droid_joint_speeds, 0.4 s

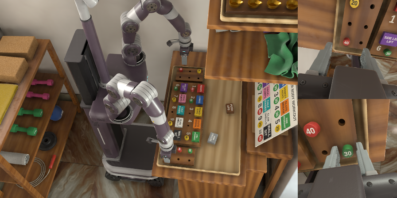R joints 29 19 38 112 0 12 -28, 314 -326 819, -1 1 -100, 0 -100 -1, 36. L joints 16 5 30 117 1 30 -17, 340 266 918, -1 -1 -100, 0 -100 1, 60. Torso joints 669. Base. Camera 514 -1093 2443, -18 56 -81, 98 17 -10

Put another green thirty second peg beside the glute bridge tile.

[0.00, 0.00, 0.00, 0.00, 0.00, 0.00, -0.01, 1.00, 0.00, 0.00, 0.00, 0.00, 0.00, 0.00, 0.00, 0.36, 0.000, 0.000, 0.000, 0.000]
